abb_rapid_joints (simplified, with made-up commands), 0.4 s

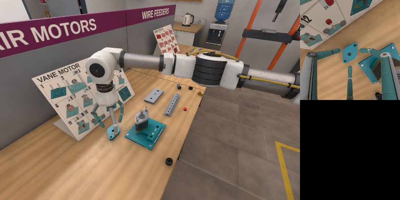R joints 90 12 -80 32 -100 92 -1, 750 -107 893, 0 0 -100, -94 -35 1, 74, tips 0 -44 200, 37 22 200, -37 21 200. Torso joints 310. Base. Camera 442 228 1377, 29 -74 -61, -92 -40 4
MoveAbsJ [90.3,12.4,-79.8,32.3,-100.1,92.2,-0.9], v10, fine, tool0;
g_MoveTo 73.6;
Set_thumb [0.0,-43.7,199.5];
Set_index [37.3,21.6,199.6];
Set_middle [-37.2,21.2,199.7];
Set_torso [310.1];
Set_base [0.0,0.0,0.0];

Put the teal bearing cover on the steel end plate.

MoveAbsJ [89.5,12.9,-80.0,32.9,-100.3,91.3,-0.9], v10, fine, tool0;
g_MoveTo 74.2;
Set_thumb [0.0,-43.9,199.5];
Set_index [36.9,21.1,199.7];
Set_middle [-37.4,21.4,199.7];
Set_base [0.0,-0.1,0.0];
